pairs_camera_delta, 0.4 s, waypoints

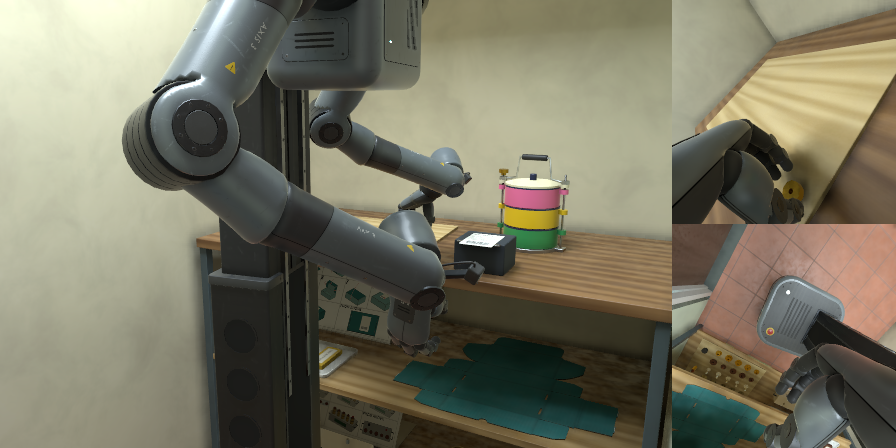R 160 161 935, 46 17 87, -37 93 1, 35, tips 17 21 124, 26 72 125, 6 73 124, -15 73 121. L 218 28 1550, 1 98 20, 65 14 -75, 32, tips 17 -23 124, 26 -71 125, 6 -71 124, -13 -40 67. Base. Camera 1244, -1 -98 -21

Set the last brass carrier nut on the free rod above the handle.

R: position x=+1 y=+0 z=+0 grip=-1 thumb thumb_x=+0 thumb_y=+0 thumb_z=+0 index index_x=+0 index_y=+0 index_z=+0 middle middle_x=+0 middle_y=+0 middle_z=+0 ring ring_x=+0 ring_y=+0 ring_z=+0 | L: position x=-7 y=+23 z=+3 rotation rx=+0.1 ry=+0.3 rz=+0.8 grip=-1 thumb thumb_x=+0 thumb_y=+0 thumb_z=+0 index index_x=+0 index_y=+1 index_z=+0 middle middle_x=+0 middle_y=+0 middle_z=+0 ring ring_x=+0 ring_y=+0 ring_z=+0 | base forward=+0 left=+0 turn_left=+0.0
